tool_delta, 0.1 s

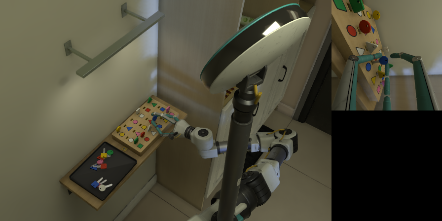R -11 1429 1241, -76 23 61, 30 -70 64, 30, tips 0 -22 200, 16 10 199, -19 12 199. Base. Camera 1514, 2 74 67, 100 -3 0

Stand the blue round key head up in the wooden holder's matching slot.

R495495496495502500485t500503499i500500500m503496499 B500500500
